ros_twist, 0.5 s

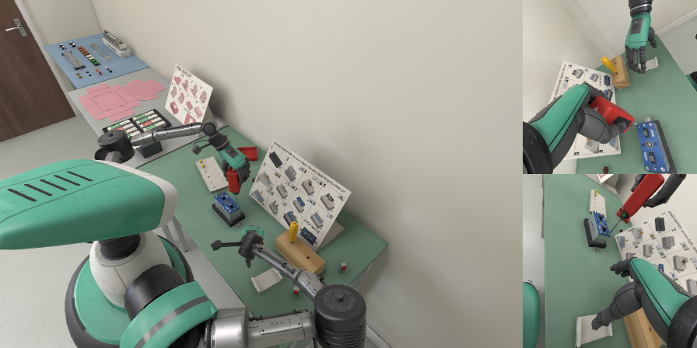R 335 11 133, 1 0 -100, 62 78 1, 96, tips 15 -12 123, 21 106 124, 4 106 125, -13 107 122, -28 104 102. L 445 227 246, 0 1 -100, -30 96 0, 32, tips 28 -22 124, 18 -72 125, 3 -66 124, -12 -64 122, -28 -66 109. Base. Camera 26 -442 1036, 45 55 -70, 77 -64 -1

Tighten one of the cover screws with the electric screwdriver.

right_twist: {linear: {x: 0.000, y: 0.000, z: 0.000}, angular: {x: 0.00, y: 0.00, z: 0.00}}
right_gripper: {position: 0.096}
right_thumb: {thumb_x: 0.000, thumb_y: 0.000, thumb_z: 0.000}
right_index: {index_x: 0.000, index_y: 0.000, index_z: 0.000}
right_middle: {middle_x: 0.000, middle_y: 0.000, middle_z: 0.000}
right_ring: {ring_x: 0.000, ring_y: 0.000, ring_z: 0.000}
right_little: {little_x: 0.000, little_y: 0.000, little_z: 0.000}
left_twist: {linear: {x: 0.001, y: 0.000, z: -0.001}, angular: {x: 0.00, y: 0.00, z: 0.00}}
left_gripper: {position: 0.017}
left_thumb: {thumb_x: -0.009, thumb_y: 0.000, thumb_z: -0.002}
left_index: {index_x: -0.002, index_y: 0.002, index_z: -0.003}
left_middle: {middle_x: 0.002, middle_y: -0.002, middle_z: 0.001}
left_ring: {ring_x: 0.000, ring_y: -0.005, ring_z: 0.001}
left_little: {little_x: 0.000, little_y: 0.000, little_z: 0.000}
cmd_vel: {linear: {x: 0.000, y: 0.000}, angular: {z: 0.000}}
